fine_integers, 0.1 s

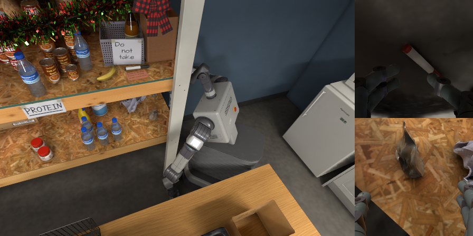R 572 -15 774, 24 51 -82, 96 -3 26, 126, tips 0 -75 146, 12 74 147, -12 74 147. L 197 393 63, -48 11 -87, -21 -98 0, 41, tips 0 29 145, 12 -30 147, -12 -29 146. Camera 104 1048 1937, 19 -62 -76, -91 -39 10
57186,-1497,77402,-19578,-20490,-8327,12610,0,-7529,14564,1152,7362,14676,-1151,7404,14689,19704,39281,6315,-29667,3092,7868,4089,0,2877,14543,1152,-2963,14668,-1151,-2880,14629

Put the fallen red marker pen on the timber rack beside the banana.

57198,-1505,77386,-19580,-20492,-8336,12610,0,-7552,14553,1151,7371,14669,-1151,7357,14736,19489,39193,6254,-29316,5533,7587,3265,0,2276,14443,1152,-2464,14568,-1152,-2381,14629
